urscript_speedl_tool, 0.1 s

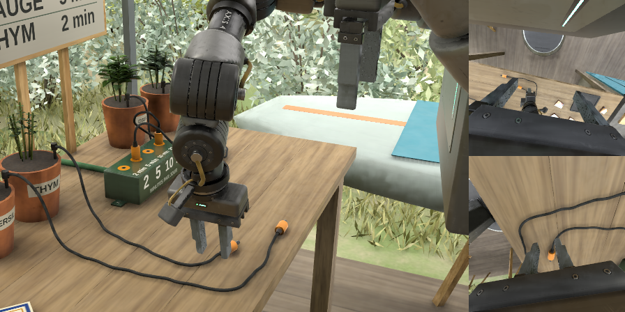R -22 512 853, 8 97 23, -94 0 35, 31. L 150 202 710, 0 100 0, -38 0 -93, 110. Camera 562, 1 39 92, 100 -2 0

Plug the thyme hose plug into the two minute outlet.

speedl(in_tool([-0.131, 0.026, 0.032, 0.30, -0.19, 0.68]), a=5) # right
rq_move(184) # right
speedl(in_tool([0.000, 0.000, 0.000, 0.00, 0.00, 0.00]), a=5) # left
rq_move(0) # left
